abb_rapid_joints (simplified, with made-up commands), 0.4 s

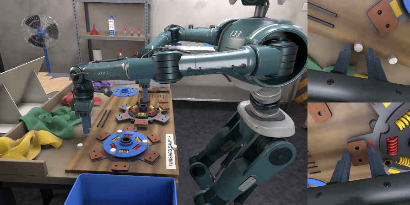R joints 90 31 -103 99 -92 77 -112, 451 -105 55, 0 0 -100, -2 100 0, 31. L joints 86 11 -104 33 99 -78 32, 641 177 46, 1 1 -100, -17 99 1, 29. Torso joints 379. Base. Camera 366 847 455, 4 -91 -40, -100 -5 2
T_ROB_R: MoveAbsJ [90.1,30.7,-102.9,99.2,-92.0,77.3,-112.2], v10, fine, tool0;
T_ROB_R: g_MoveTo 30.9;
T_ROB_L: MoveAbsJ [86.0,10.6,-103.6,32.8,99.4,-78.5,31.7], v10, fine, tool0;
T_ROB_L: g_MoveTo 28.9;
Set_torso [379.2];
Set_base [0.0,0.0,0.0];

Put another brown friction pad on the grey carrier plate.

T_ROB_R: MoveAbsJ [89.4,30.8,-103.3,99.6,-93.3,76.5,-112.0], v20, fine, tool0;
T_ROB_R: g_MoveTo 20.4;
Set_base [0.0,-0.2,0.0];
